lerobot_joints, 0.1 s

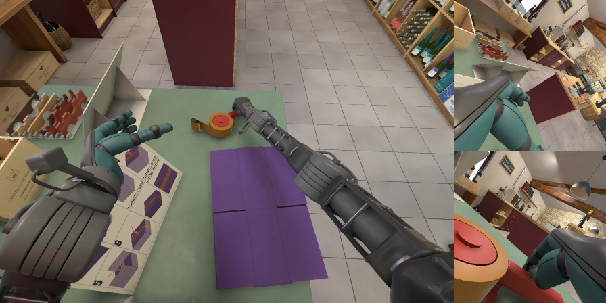R joints 54 17 -46 18 8 3 42, 816 -354 41, 53 -1 -85, 85 -3 53, 0, tips 14 59 115, 22 60 128, 4 64 125, -13 61 121. L joints 44 24 -38 134 17 -86 134, 513 5 461, 48 -85 -22, -79 -53 31, 96, tips 15 12 123, 21 -106 124, 4 -106 125, -13 -107 122. Torso joints 364. Base. Head -25 58. Camera 224 -30 754, 48 -22 -85, -42 -91 0
{"right_j1.pos": 53.9, "right_j2.pos": 16.8, "right_j3.pos": -45.9, "right_j4.pos": 18.4, "right_j5.pos": 7.8, "right_j6.pos": 3.0, "right_j7.pos": 41.6, "right_grip.pos": 0, "right_thumb_x.pos": 14.0, "right_thumb_y.pos": 59.5, "right_thumb_z.pos": 115.3, "right_index_x.pos": 22.1, "right_index_y.pos": 60.1, "right_index_z.pos": 127.9, "right_middle_x.pos": 3.7, "right_middle_y.pos": 64.0, "right_middle_z.pos": 125.1, "right_ring_x.pos": -12.8, "right_ring_y.pos": 60.9, "right_ring_z.pos": 121.4, "left_j1.pos": 44.1, "left_j2.pos": 23.8, "left_j3.pos": -38.4, "left_j4.pos": 134.2, "left_j5.pos": 17.5, "left_j6.pos": -86.5, "left_j7.pos": 134.1, "left_grip.pos": 100, "left_thumb_x.pos": 15.1, "left_thumb_y.pos": 12.0, "left_thumb_z.pos": 123.1, "left_index_x.pos": 21.1, "left_index_y.pos": -105.7, "left_index_z.pos": 124.2, "left_middle_x.pos": 4.0, "left_middle_y.pos": -106.2, "left_middle_z.pos": 125.3, "left_ring_x.pos": -12.5, "left_ring_y.pos": -106.9, "left_ring_z.pos": 121.6, "t1.pos": 363.9, "forward.pos": 0.0, "left.pos": 0.0, "turn_left.pos": 0.0, "pan.pos": -25.0, "tilt.pos": 58.1}

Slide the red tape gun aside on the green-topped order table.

{"right_j1.pos": 51.3, "right_j2.pos": 17.6, "right_j3.pos": -43.6, "right_j4.pos": 21.6, "right_j5.pos": 7.2, "right_j6.pos": 0.8, "right_j7.pos": 40.1, "right_grip.pos": 0, "right_thumb_x.pos": 16.2, "right_thumb_y.pos": 49.4, "right_thumb_z.pos": 121.3, "right_index_x.pos": 20.2, "right_index_y.pos": 43.5, "right_index_z.pos": 122.8, "right_middle_x.pos": 4.0, "right_middle_y.pos": 61.0, "right_middle_z.pos": 124.2, "right_ring_x.pos": -12.7, "right_ring_y.pos": 59.0, "right_ring_z.pos": 120.8, "left_j1.pos": 44.0, "left_j2.pos": 23.9, "left_j3.pos": -38.3, "left_j4.pos": 134.6, "left_j5.pos": 17.6, "left_j6.pos": -86.8, "left_j7.pos": 134.2, "left_grip.pos": 100, "left_thumb_x.pos": 15.0, "left_thumb_y.pos": 12.0, "left_thumb_z.pos": 123.1, "left_index_x.pos": 21.1, "left_index_y.pos": -105.6, "left_index_z.pos": 124.3, "left_middle_x.pos": 4.0, "left_middle_y.pos": -106.2, "left_middle_z.pos": 125.3, "left_ring_x.pos": -12.6, "left_ring_y.pos": -106.9, "left_ring_z.pos": 121.5, "t1.pos": 363.0, "forward.pos": -0.1, "left.pos": -0.1, "turn_left.pos": 0.0, "pan.pos": -25.0, "tilt.pos": 58.1}
